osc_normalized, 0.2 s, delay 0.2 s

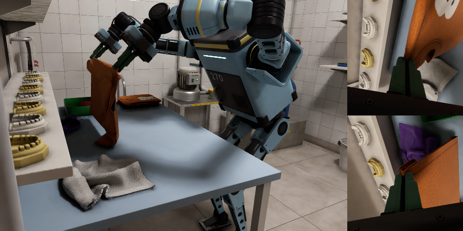R 682 -184 1039, 69 -1 -72, -72 1 -69, 3. L 684 210 1040, 70 0 -71, -71 0 -70, 3. Base. Camera 906 1009 1129, -45 -85 -28, -89 46 3

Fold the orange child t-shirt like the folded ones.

[-0.106, 0.005, -0.102, 0.006, 0.017, 0.001, 1.00, -0.114, -0.001, -0.101, -0.011, 0.024, 0.000, 1.00, 0.000, 0.000, 0.000]
